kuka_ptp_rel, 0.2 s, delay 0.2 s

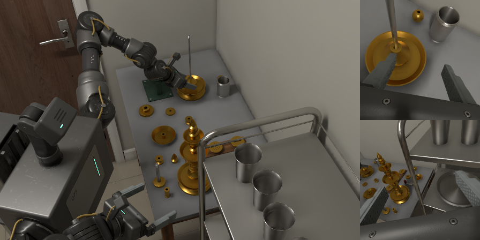R joints 115 47 -50 144 -64 1 -31, 391 -90 1209, 51 79 -35, 85 -53 5, 110. L joints 57 122 -82 128 -31 -35 -47, 278 705 876, 50 52 -69, 72 -69 0, 74. Torso joints 605. Base. Camera 626 -594 2112, -20 64 -74, 97 24 -5

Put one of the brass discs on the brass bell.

R: PTP_REL {A1 -0.09, A2 -0.10, A3 -0.08, A4 -0.12, A5 -0.02, A6 -0.09, A7 -0.13}
L: PTP_REL {A1 -0.30, A2 -3.32, A3 3.05, A4 -0.46, A5 -0.34, A6 3.07, A7 -4.58}
L: GRIP(66.4)
